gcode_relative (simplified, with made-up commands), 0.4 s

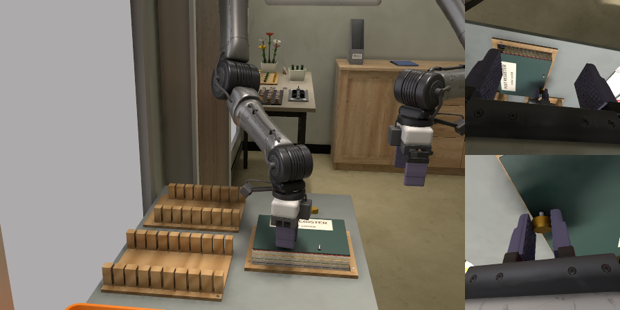R 478 -77 72, 0 0 -100, -98 22 0, 23. L 446 171 227, 0 0 -100, 100 -3 0, 94. Camera 1449 -102 593, -94 -9 -32, -10 100 0

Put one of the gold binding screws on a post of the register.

T1 G91 G1 X-6.3 Y15.8 Z14.0 A0.0 B0.0 C0.0 S0.4
T2 G91 G1 X0.1 Y0.1 Z0.0
